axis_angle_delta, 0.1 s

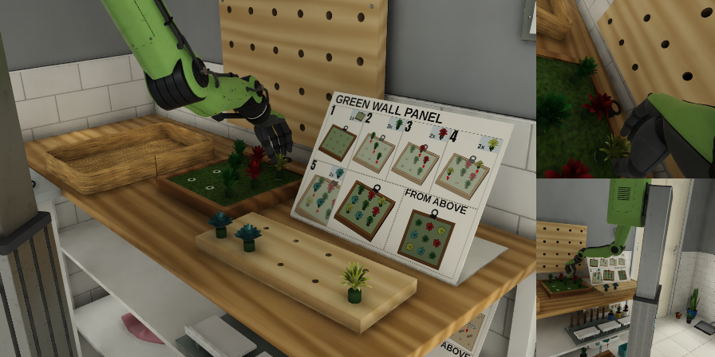R 548 -359 96, 6 -28 -96, 99 -6 8, 33, tips 15 22 125, 21 70 125, 4 69 126, -13 69 121. Base. Camera -747 -639 549, 91 21 -36, 21 -98 -4

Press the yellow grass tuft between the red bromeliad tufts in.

position: 0.0 0.0 0.0; gripper: 1.6; thumb: 0.0 0.1 0.0; index: 0.0 -0.2 0.0; middle: 0.0 -0.5 0.0; ring: 0.0 -0.5 0.0
base: 0.0 0.0 0.0
